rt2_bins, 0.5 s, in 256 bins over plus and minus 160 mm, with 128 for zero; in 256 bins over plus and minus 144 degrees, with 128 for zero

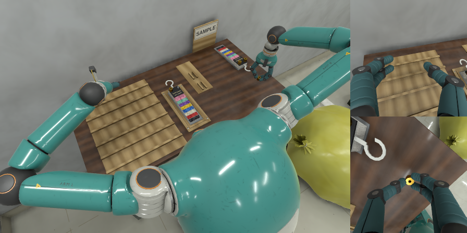R 327 -498 51, -1 0 -100, -83 -55 1, 8, tips 0 -13 145, 12 13 146, -12 12 145. L 558 193 185, 72 -23 -65, -30 -95 0, 63, tips 0 41 146, 12 -40 147, -12 -40 146. Base. Camera -96 240 811, 49 -28 -83, -53 -85 -3

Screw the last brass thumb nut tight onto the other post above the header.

0 160 195 156 128 128 171 255 128 128 128 128 128 128 128 128 128 128 128 128 128 128 128 126 128 128 128 128 128 128 128 128 128 128 128 128
